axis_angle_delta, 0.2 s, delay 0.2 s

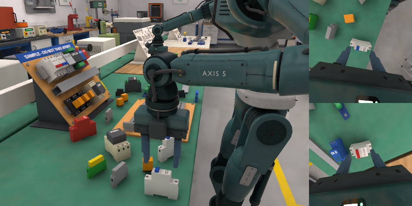R 461 -506 101, -1 0 -100, 95 -32 -1, 58. L 255 424 104, 1 -1 -100, -100 2 -1, 58. Base. Camera 171 865 420, 21 -91 -37, -98 -22 0

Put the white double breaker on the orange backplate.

right position: -0.1 -0.5 -3.0; rotation: -0.54 -0.18 -0.82 0.3
base: 0.0 0.0 0.0
